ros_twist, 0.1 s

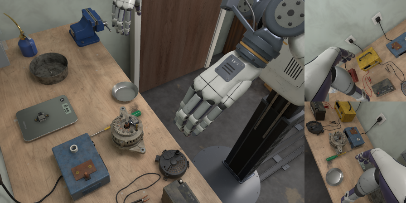R 435 -441 377, -13 -3 -99, 81 57 -12, 96, tips 15 -12 123, 21 106 124, 4 106 125, -13 107 122, -28 104 102. L 558 77 512, 0 0 -100, -100 0 0, 96, tips 15 12 123, 21 -106 124, 4 -106 125, -13 -107 122, -28 -104 102. Base. Camera 833 280 914, -38 -52 -77, -85 53 6

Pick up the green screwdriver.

right_twist: {linear: {x: 0.050, y: 0.039, z: -0.296}, angular: {x: 0.03, y: -0.09, z: 1.14}}
right_gripper: {position: 0.096}
right_thumb: {thumb_x: 0.000, thumb_y: 0.000, thumb_z: 0.000}
right_index: {index_x: 0.000, index_y: 0.000, index_z: 0.000}
right_middle: {middle_x: 0.000, middle_y: 0.000, middle_z: 0.000}
right_ring: {ring_x: 0.000, ring_y: 0.000, ring_z: 0.000}
right_little: {little_x: 0.000, little_y: 0.000, little_z: 0.000}
left_twist: {linear: {x: 0.000, y: 0.000, z: 0.000}, angular: {x: 0.00, y: 0.00, z: 0.00}}
left_gripper: {position: 0.096}
left_thumb: {thumb_x: 0.000, thumb_y: 0.000, thumb_z: 0.000}
left_index: {index_x: 0.000, index_y: 0.000, index_z: 0.000}
left_middle: {middle_x: 0.000, middle_y: 0.000, middle_z: 0.000}
left_ring: {ring_x: 0.000, ring_y: 0.000, ring_z: 0.000}
left_little: {little_x: 0.000, little_y: 0.000, little_z: 0.000}
cmd_vel: {linear: {x: 0.000, y: 0.000}, angular: {z: 0.00}}
